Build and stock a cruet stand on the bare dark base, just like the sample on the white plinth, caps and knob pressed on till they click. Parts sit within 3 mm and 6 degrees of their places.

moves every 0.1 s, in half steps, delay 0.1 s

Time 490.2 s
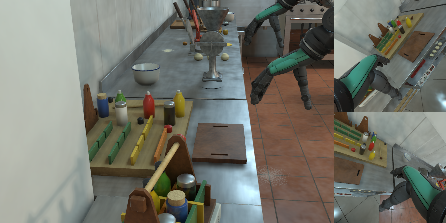C520 R580559566500600500413500550096t515488623i521606624m504606625r487607622l472604602e663541605 L567572459500600500586500450096t515512623i521394624m504394625r487393622l472396602e630580401

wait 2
Li501500500r500511501l500502501
Li502500500m501500500r500542494l502524507
Lm502500500r502564467l506554496
Li502500500r503552448l507562468
Lr502525453l504539454
Ll502512462
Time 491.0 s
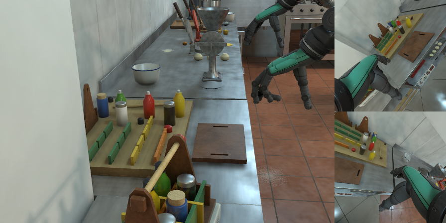C520 R580559566500600500413500550096t515488623i521606624m504606625r487607622l472604602e663541605 L567572459500600500586500450096t515512623i523395624m506394625r489456592l477449599e630580401

Lr500500493
Lr500499497
Lr500500498l500500498
Ri501500500r500489501l500498501 Lr500500499
Ri502500500m501500500r500458494l502476507
Rm502500500r502436467l506446496
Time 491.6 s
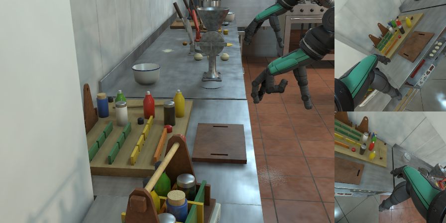C520 R580559566500600500413500550096t515488623i521606624m504606625r487605622l472604602e663541605 L567572459500600500586500450096t515512623i524395624m506394625r490460566l478461560e630580401

Rm502500500r503448447l507438468
Ri501500500r502475456l504461454
Rl502488462
hold
Rr500501495l501500494
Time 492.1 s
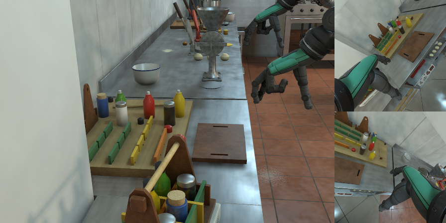C520 R580559566500600500413500550096t515488623i524605624m506606625r490539571l478539565e663541605 L567572459500600500586500450096t515512623i524395624m506394625r490460566l478461560e630580401

Rr500500498l500500498 B502501499
Rr500500498l500500499 B506503498
Rr500500498 B512506496
Rr500500498 B519508495
B526511493
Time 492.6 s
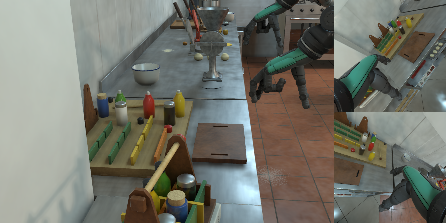C520 R579559567500600500413500550096t515488623i524605624m506606625r490539568l479539560e661541606 L565572460500600500586500449096t515512623i524395624m506394625r490460566l478461560e627580402

Rr500501499 B531513491
B535516489
B539517488
B542518488
B543518487
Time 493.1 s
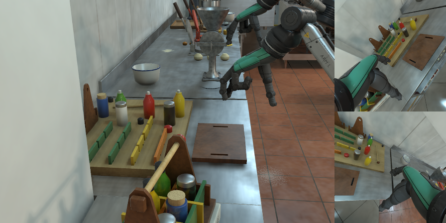C520 R563559573500600500415500553096t515488623i524605624m506606625r490540566l479539560e647541609 L546572466500600500585500447096t515512623i524395624m506394625r490460566l478461560e607580406

L499500502 B544519487
B543519487
B541518488
B538517488
B535515489
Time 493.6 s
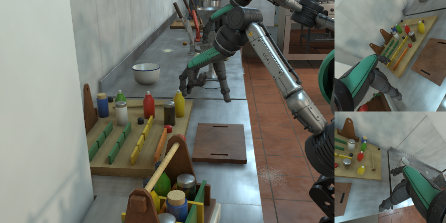C520 R542559582500600500418500557096t515488623i524605624m506606625r490540566l479539560e629541614 L520572476500600500582499443096t515512623i524395624m506394625r490460566l478461560e579580414

B530513491
B525511493
B519509494
B512505496
B505502499
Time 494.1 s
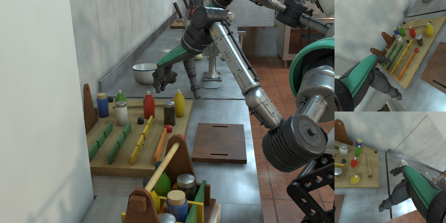C520 R529559588501600500419500559096t515488623i524605624m506606625r490540566l479539560e617541618 L504572484501600500580499440096t515512623i524395624m506394625r490460566l478461560e561580419

hold
hold
hold
R498500501
hold
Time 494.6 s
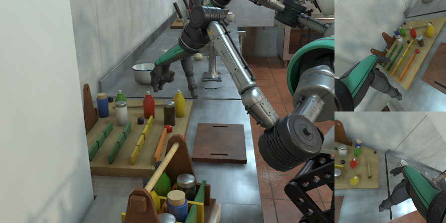C520 R529559589500600500419500559096t515488623i524605624m506606625r490540566l479539560e615541618 L503572484500600500580500440096t515512623i524395624m506394625r490460566l478461560e560580420

hold
hold
hold
L498500501
L494500502
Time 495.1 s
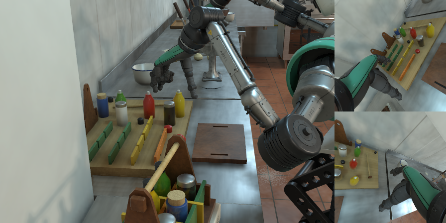C520 R529559589500600500419500559096t515488623i524605624m506606625r490540566l479539560e615541618 L503572484500600500580500440096t515512623i524395624m506394625r490460566l478461560e560580420

L488500502501498502500
L482502501501496504500e494506506
L474502504502494506500e488506510
L468502504500492506500e488506508
L462504505500492508500e486502510
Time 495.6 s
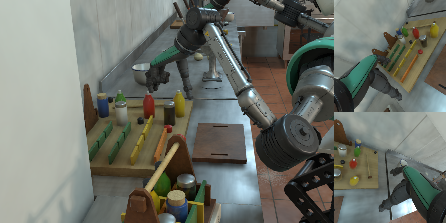C520 R528559589500600500419500559096t515488623i524605624m506606625r490540566l479539560e616540618 L499573484498600500582502442096t515512623i524395624m506394625r490460566l478461560e558580420

L458504505500490508500e486504510
L454504506501490510500e485504513
L452508506500490508500e483506514
L450508507502488508500e479508519
L450512509504488505500e479510519
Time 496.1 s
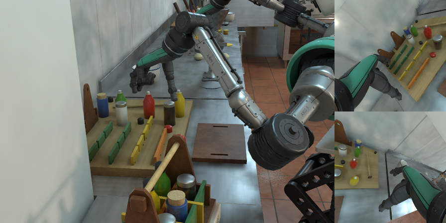C520 R528559589500600500419500559096t515488623i524605624m506606625r490540566l479539560e616540618 L488574486492600500586507449096t515512623i524395624m506394625r490460566l478461560e555581423

L452514513506488505500e479514521
L456516520508488500500e478514524
L462516526510490497500e475514529
L466520531511490495500e474514531
L468520539512492492500e473516534
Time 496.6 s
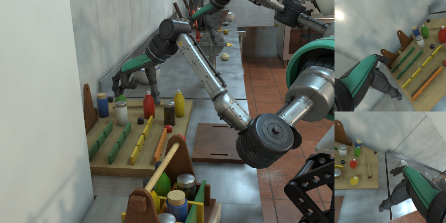C520 R528559589500600500419500559096t515488623i524605624m506606625r490540566l479539560e615540618 L477578490491600504590510458096t515512623i524395624m506394625r490460566l478461560e549583429

L471516549512494492500e468512539
L472512557510494493500e467506542
L475508562508494493500e467500542
L478502565506496494500e465494544
L484496570506496494500e464488547
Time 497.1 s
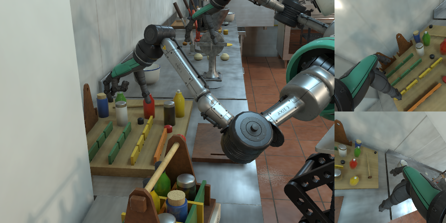C520 R528559589500600500419500559096t515488623i524605624m506606625r490540566l479539560e616540618 L470582503498599512593506464096t515512623i524395624m506394625r490460566l478461560e541585439

L487490573505496494500e466482546
L489484574505498494500e468476545
L493478573501498497500e469468547
L497474572499496498500e472466546
L500468567498496501500e476458543
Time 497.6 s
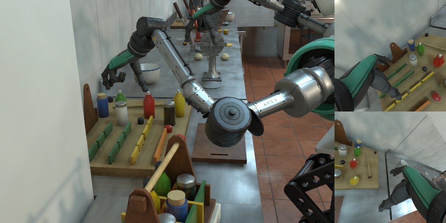C520 R528559589500600500419500559096t515488623i524605624m506606625r490540566l479539560e615541618 L467579522503599515594502466096t515512623i524395624m506394625r490460566l478461560e532580451

L499464559499496503500e478454538
L499460552497494503500e482452537
L499458544495492506500e485450534
L497454539494492508500e489444531
L497454530494490508500e493446525
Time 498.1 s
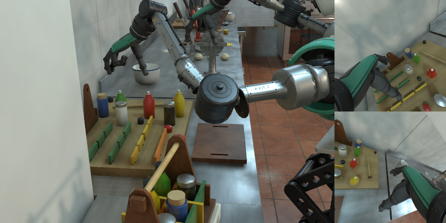C520 R528559589500600500419500559096t515488623i524605624m506606625r490540566l479539560e615541618 L466570536501599512596503471096t515512623i524395624m506394625r490460566l478461560e527568461

L496454522494490508500e496448522
L496454516495490510500e498454521
L495458512495490510500e502458514
L496460508495490510500e504460511
L497464503496490508500e502464514
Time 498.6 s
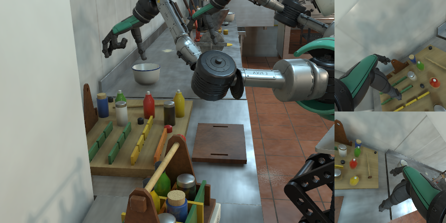C520 R528559589500600500419500559096t515488623i524605624m506606625r490540566l479539560e615541618 L465559541493600506597509479096t515512623i524395624m506394625r490460566l478461560e526556467

L496466501496492508500e504470507
L497472499498492507500e502476508
L499478498497494505500e504482507
L499484498499496503500e503486503
L498492501499498503500
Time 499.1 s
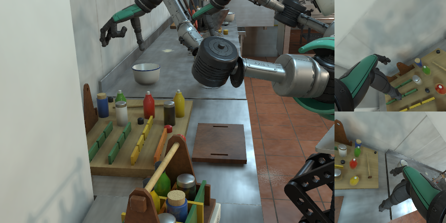C520 R528559589500600500419500559096t515488623i524605624m506606625r490540566l479539560e615541618 L464552542486599503598514485096t515512623i524395624m506394625r490460566l478461560e527549469

L500496500
hold
hold
hold
Rt500503501i500494501m500497500 Lt500497501i500506501m500503500
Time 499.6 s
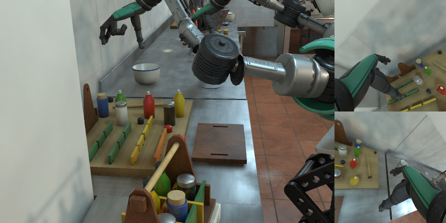C520 R528559589500600500419500559096t515488623i524605624m506606625r490540566l479539560e615541618 L464550542485599502598515486096t515512623i524395624m506394625r490460566l478461560e528547469

Rt500509501i500488501m500491500 Lt500491501i500512501m500509500
Rt500512501i500486501m500488500 Lt500488501i500514501m500512500
Rt500511500i500488500m500488500 Lt500489500i500512500m500512500
Rt500511500i500489500m500488500 Lt500489500i500511500m500512500
Rt500513500i500489500m500488500 Lt500487500i500511500m500512500
Rt500514500i500489500m500488500 Lt500486500i500511500m500512500
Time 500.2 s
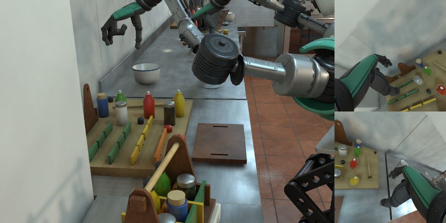C520 R528559589500600500419500559072t515502624i524587626m506591625r490540566l479539560e615541618 L464551542485599502598515486072t515498624i524413626m506409625r490460566l478461560e528548469

Rt500512500i500494500m500488500 Lt500488500i500512500m500512500
Rt500504500i500495500m500495500 Lt500489500i500505500m500512500
Rt500502500i500497500m500495500 Lt500492500i500505500m500505500
Rt500503500i500497500 Lt500498500m500504500
Rt500499500i500499500m501500500 Lt500498500
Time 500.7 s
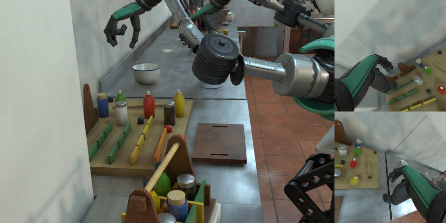C520 R528559589500600500419500559046t515516624i524576626m506577625r490540566l479539560e615541618 L464551542485599502598515486038t515480624i524426626m506427625r490460566l478461560e528548469

Rt500507499i500495499m500496499r500500499l500500499 Lt500495499i500504499m500505499r500499499l501500499
Rt500502500i500499500m500499500r500500501l501500500 Lt500498500i500501500m501501500r500499500l501500500
Rt500507499i500497499m500496499r500500499l500500499 Lt500495499i500503499m500503499r500500499l501500499
Rt500499500i500502500m500501500r500500501l500500501 Lt500502500i500499500m500499500r500500501l500500501
R503496501 Li500499500l500501500
R513482502500494500500 Ll500500501
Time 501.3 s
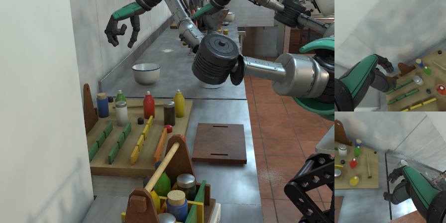C520 R528559589500600500419500559036t515522624i524572625m506573625r490540566l479539559e615541618 L464551542485599502598515486030t515475624i524431625m506430625r490460566l479461559e528548469

R527466506501488502500 Ll500500499
R552462513501478502500l501500500
R573466519501470502500 L498496501
R587474523501462502500 L486486502
R590478527501460502500 L470484505
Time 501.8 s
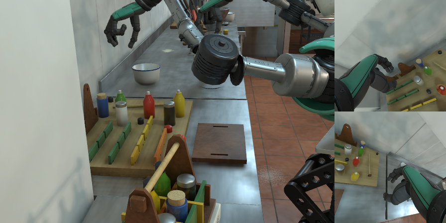C520 R537553591499600500412499548040t515519624i524574625m506575625r490540567l479539560e623540625 L463550541485599502598515486034t515478624i524429625m506429625r490460567l479461559e528547469

R592484526499460503500 L444502507
R592490526499460503500 L421530508
R591492524501458502500 L407554510l500500501
R592494526501458502500 L407564510
R592496526501458502500 L411574511501498502500
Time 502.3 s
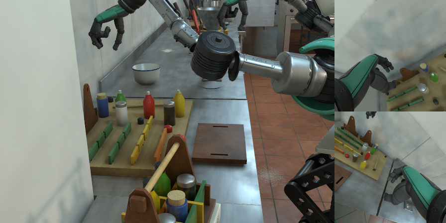C520 R560549597496600500401496515040t515519624i524574625m506575625r490540567l479539560e643547637 L449554543486599502598514486034t515478624i524429625m506429625r490460567l478461559e527547478

R592502526501460502500 L419578508r500500499
R587508523500462500500 L435584507
R577516520498466501500 L451584505
R557524514498474501500 L470572503
R536528510500482500500 L484552501e497518499
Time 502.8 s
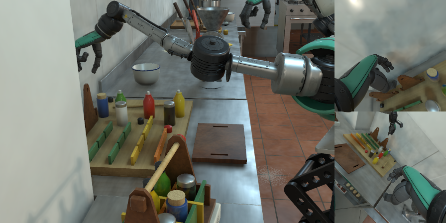C520 R581550603493600499402493483040t515519624i524574625m506575625r490540567l479539560e665556642 L431573545486599502598514487034t515478624i524429625m506429625r490460566l478461560e526553491

R518520503 L494528500
hold
hold
hold
hold
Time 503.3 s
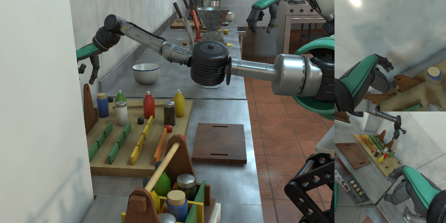C520 R586554604493600499403493475040t515519624i524574625m506575625r490540567l479539560e672559642 L429581545485599502598515487034t515478624i524429625m506429625r490460566l478461560e526555491

hold
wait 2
L500502500
L503514501t500496500i500504500m500504500
L504528505498500501500
R500500500 L506542505498502501500i500505500m500504500
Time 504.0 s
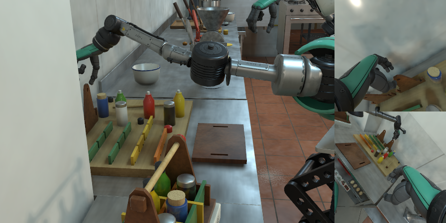C520 R586554604493600498403493475040t515519624i524574625m506575625r490540567l479539560e672559642 L429582546485599502598515487033t515477624i524430625m506430625r490460566l478461560e526556490

L506550506t500497500i500505500m500504500
L505548503t500497500i500505500m500504500
L503536503i500505500m500504500
L503518501t500497500i500505500m500504500
Lt500497500i500505500m500504500
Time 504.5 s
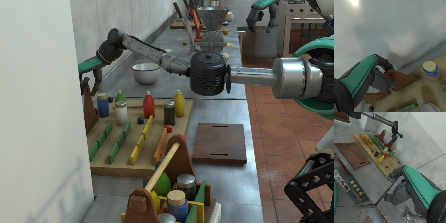C520 R586554604493600498403493475040t515519624i524574625m506575625r490540567l479539560e672559642 L430592547485599501598515486020t515472624i524438625m506436625r490460566l478461560e525561487

L499500498t500497500i500505500m500504500
Lt500497500i500505500m500504500
Lt500496500i500505500m500504500
Li500505500m500504500
Lt499496500i500505500m500504500
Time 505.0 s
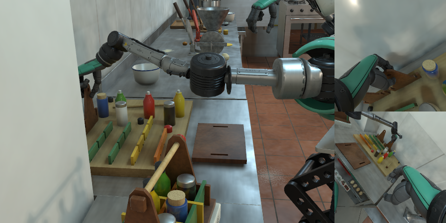C520 R586554604493600498403493475040t515519624i524574625m506575625r490540567l479539560e672559642 L430593547485599501598515486009t516468624i524445626m506442625r490460566l478461560e525562487

L502496499t499501500i500501499m500504500
L502490499i499500499m500504500
L500482500t500495499i499504499m500501500l501500499
L500472500t501487497i498507498m500502498r500500498l501500498
L502462499499502503500t502481495i498510497m500505497r500500497l501500497
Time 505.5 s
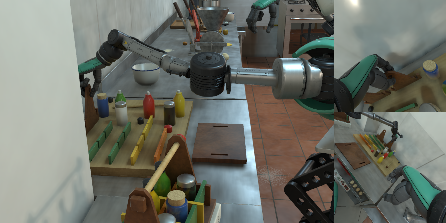C520 R586554604493600498403493475040t515519624i524574625m506575625r490540567l479539560e672559642 L430592547485599501598515486006t515468624i524447625m506447625r490460566l478461560e525561487

L511442495501506502500t502482494i497510496m500507496r500500497
L524422489503514501500i497511496m499508496r500500497l501500497e501472462
L543416476507524502500t503483494i497511496r500500497
L558422465507532502500l501499498
L567436459509538501500r500500497l500500498
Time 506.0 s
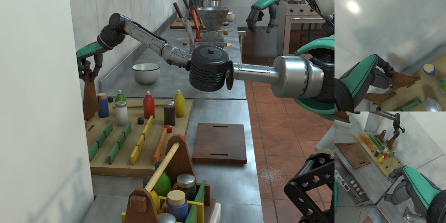C520 R586554604493600498403493475040t515519624i524574625m506575625r490540567l479539560e672559642 L434577545484599504596517478003t514465624i524448626m506446625r490460562l479461556e525556480

L567448460509540501500
L568460462509540501500r500499497l500500498
L568464462509540501500
L569470460509540501500
L572476457509540501500t504482494r500499498l500499499
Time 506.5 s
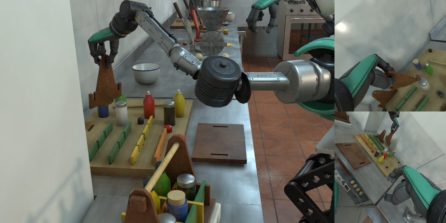C520 R586554604493600498403493475040t515519624i524574625m506575625r490540567l479539560e672559642 L450564536485597517584522449003t514466624i524449626m505447625r490459558l479460553e529559457

L576484456509540501500e538508421
L580492452509542501500e545506421
L583500451511542501500i496511496r499499499l500499499
L585506449511540501500
L588516446509540501500
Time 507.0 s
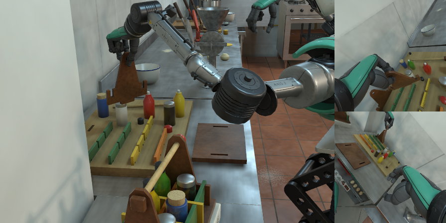C520 R586554604493600498403493475040t515519624i524574625m506575625r490540567l479539560e672559642 L469561525490595528561528426003t515466624i524449626m505447625r490458556l478459552e538561438

L591522443509540501500
L593528442509540501500m500506497r500499500
L593532442508538500500e580496440
L593540442508538500500e580500448
L591542443508536500500e582506454
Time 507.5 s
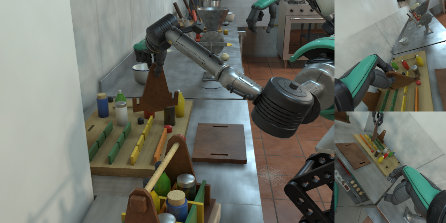C520 R586554604493600498403493475040t515519624i524574625m506575625r490540567l479539560e672559642 L492567511498593537534535413003t514466624i523449626m506447625r490457556l478459551e557561420

L589546443509534501500
L589548443508534500500
L588550446508534500500
L586552446506534500500
L579556451507530502500
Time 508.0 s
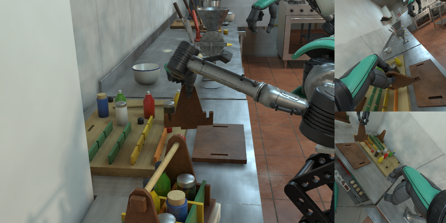C520 R586554604493600498403493475040t515519624i524574625m506575625r490540567l479539560e672559642 L515578497508590542507542410003t514466624i523449626m506447625r490457556l478459551e577562410

L569558458504528501500
L549554470504520499500
L530544480502512499500
L514528490500506500500
hold
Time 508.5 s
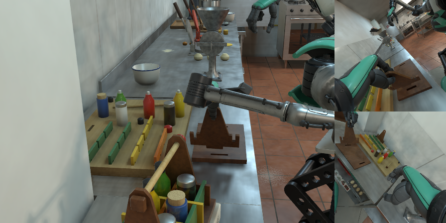C520 R586554604493600498403493475040t515519624i524574625m506575625r490540567l479539560e672559642 L530591488516588544490546412003t514466624i523449626m506447625r490457556l478459551e589565407

hold
hold
hold
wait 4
L500498500496498495500
L499496503493494490500
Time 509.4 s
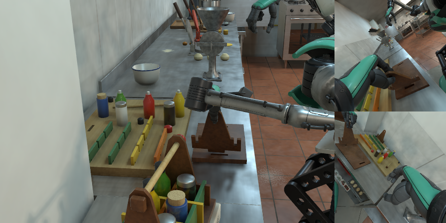C520 R586554604493600498403493475040t515519624i524574625m506575625r490540567l479539560e672559642 L530592488516589543489545412003t514466624i523449626m506447625r490457556l478459551e590565407

L499494503490494488500
L501496502491494490500
L502500499t505482494m500505498
L502504499
L499506498
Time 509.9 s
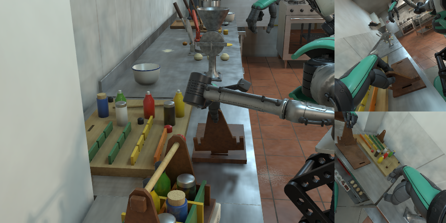C520 R586554604493600498403493475040t515519624i524574625m506575625r490540567l479539560e672559642 L530592488521590538496540409003t514466624i523449626m506447625r490457556l478459551e588563407

L499506498499500498500
L500504500497500499500
L501500502494500500500
L500496515487500504500
L503492529478500505500
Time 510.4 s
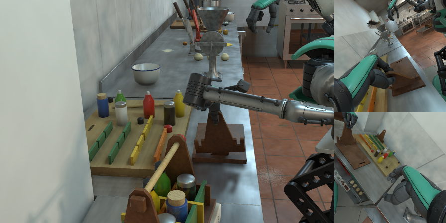C520 R586554604493600498403493475040t515519624i524574625m506575625r490540567l479539560e672559642 L530593488521591536496537407003t515466625i523449626m506447625r490457556l478459551e588563408

L504492541473500508500
L503494545473500508500
L507498542476500510500
L510502532480500508500
L515504522486498510500
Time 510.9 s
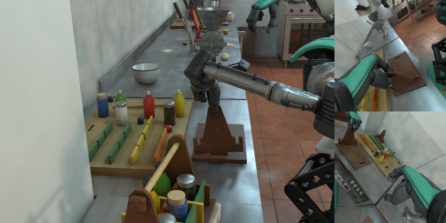C520 R586554604493600498403493475040t515519624i524574625m506575625r490540567l479539560e672559642 L531592497515598515493517402003t515466625i523449626m506447625r490457556l478459551e581559409

L519506513493498511500
L519506507499500509500
L515506502502500506500
L508508500501500504500
hold
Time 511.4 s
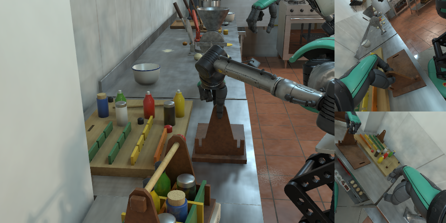C520 R586554604493600498403493475040t515519624i524574625m506575625r490540567l479539560e672559642 L535594499508599511493512401003t515466625i523449626m506447625r490457556l478459551e582558409

L500504500
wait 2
L500502500t503486496i499509497m500504498
L500500500t501495499i500503499m500501499
Lt500501500i500499500m500499500
L500498500t500501500m500498500
L502482499t500501499i500498500m500498500
L500460500t501501499i500495501m500497500
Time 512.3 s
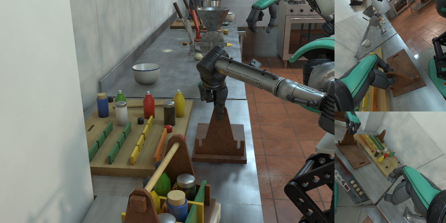C520 R586554604493600498403493475040t515519624i524574625m506575625r490540567l479539560e672559642 L535594499508599511493512401007t514469625i523450626m506446625r490457556l478459551e583558409

L500438500t501503499i500491500m500493500r500501501l500501501
L496428499500498500500t501509499i499481498m500488500r500501502l501502503e476508505
L473432500500488500500t500512500i500480499m500486500r500502506l501502505
L444444503498478501500t500507500i501485499r500501504l501501503
L417462503497468499500t500501501i501494501r500503504l500500502
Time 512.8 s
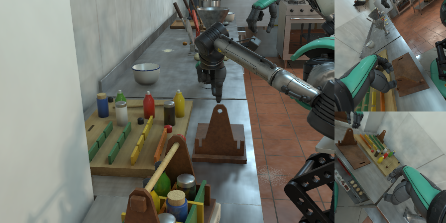C520 R586554604493600498403493475040t515519624i524574625m506575625r490540567l479539560e672559642 L532579499507599512498512401032t515479624i522431625m506432625r490459560l479461555e579559410

L403472505498464501500t500498500r500502503l500500502
L397480505498460501500i501501500r500501503
L397484505497460503500
L397488505497458503500r500499502l501500502
L397490505497458503500
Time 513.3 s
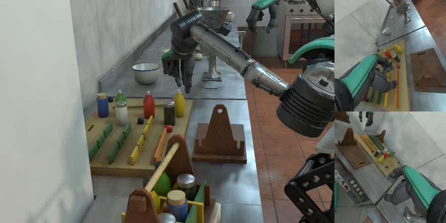C520 R586554604493600499403493475040t515519624i524574625m506575625r490540567l479539560e672559642 L507573500503599511529509405034t515478624i524429625m506429625r490461564l478461557e566558415

L397492505499458503500
L397492505499460503500r500499501l500500501
L397492505497460503500
L395494505497458503500
L395496505497458503500
